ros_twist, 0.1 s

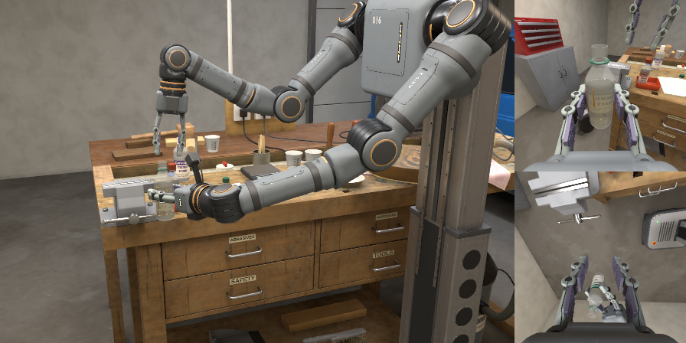R 618 -221 252, 13 2 -99, -98 16 -12, 42. L 658 -80 184, 42 -90 -14, -91 -42 0, 42. Camera 823 1019 571, -32 -90 -30, -94 34 0

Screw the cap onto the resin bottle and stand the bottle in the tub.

right_twist: {linear: {x: -0.112, y: -0.182, z: -0.081}, angular: {x: 0.09, y: 0.00, z: -0.07}}
right_gripper: {position: 0.042}
left_twist: {linear: {x: 0.000, y: 0.000, z: 0.000}, angular: {x: 0.00, y: 0.00, z: 0.00}}
left_gripper: {position: 0.034}
